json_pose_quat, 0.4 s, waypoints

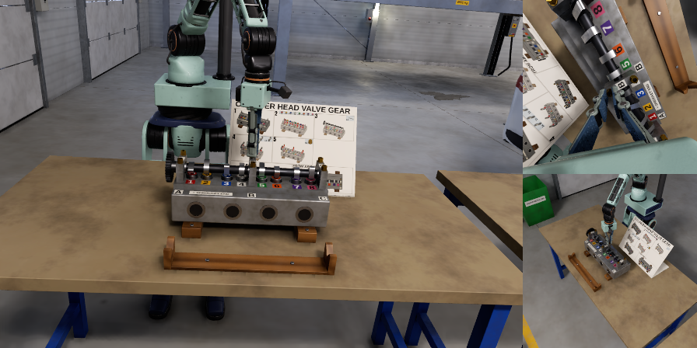R 527 236 1005, 0 1 -100, 96 -27 -1, 12. Base. Camera 1587 178 1387, -92 7 -39, 5 100 7
{"arm": {"position": [0.527, 0.236, 1.005], "rotation": [0.004, -0.797, -0.604, -0.001], "gripper": 0.012}, "base": [0.000, 0.000, 0.000]}

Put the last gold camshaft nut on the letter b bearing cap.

{"arm": {"rotation": [0.003, -0.925, -0.380, -0.003], "gripper": 0.027}}
